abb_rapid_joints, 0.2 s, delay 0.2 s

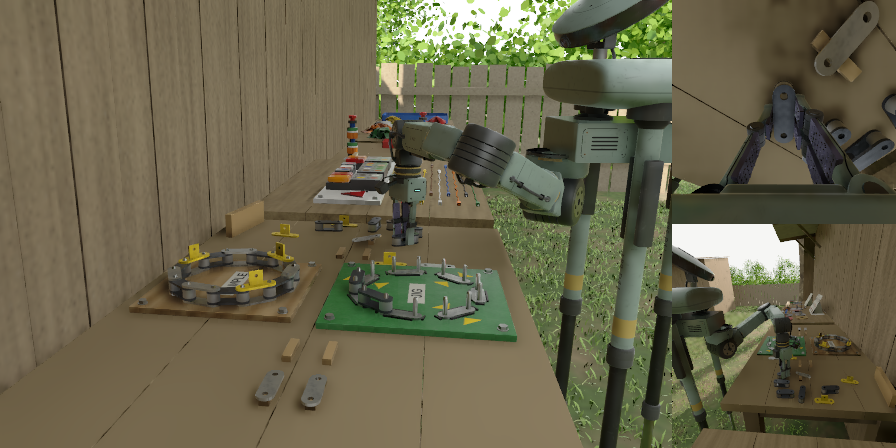R joints -54 110 74 132 65 88 -109, 540 -100 21, 0 0 -100, 47 -88 0, 23. Torso joints 576. Base. Camera 705 1310 412, 0 -97 -25, -100 0 0
MoveAbsJ [-53.8,109.8,74.2,132.4,65.0,87.8,-109.0], vmax, fine, tool0;
g_MoveTo 22.6;
Set_torso [576.1];
Set_base [0.0,0.0,0.0];

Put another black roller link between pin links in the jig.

MoveAbsJ [-56.9,111.2,66.2,128.8,58.7,93.7,-103.7], vmax, fine, tool0;
g_MoveTo 13.0;
Set_base [-0.1,0.2,0.0];
